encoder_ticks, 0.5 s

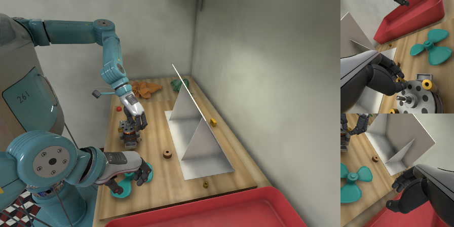R joints 76 83 -81 128 64 -49 29, 429 -307 167, 1 0 -100, 92 39 0, 32, tips 15 23 124, 24 70 125, 6 70 126. L joints 94 20 -108 106 51 -48 55, 450 -32 112, 0 1 -100, -66 75 1, 8, tips 16 -35 124, 23 -57 125, 5 -58 125. Torso joints 318. Base. Camera 482 -544 547, 16 79 -60, 98 -20 1
2918,2998,1132,3505,2777,1489,2382,32,15,23,124,24,70,125,6,70,126,3119,2274,821,3254,2633,1507,2674,8,16,-35,124,23,-57,125,5,-58,125,318,0,0,2048

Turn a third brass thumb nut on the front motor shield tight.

2917,2997,1132,3503,2778,1489,2381,32,15,24,124,24,70,125,6,70,126,3127,2268,818,3091,3185,1641,1816,0,14,-49,120,22,-53,123,6,-53,122,317,0,0,2048
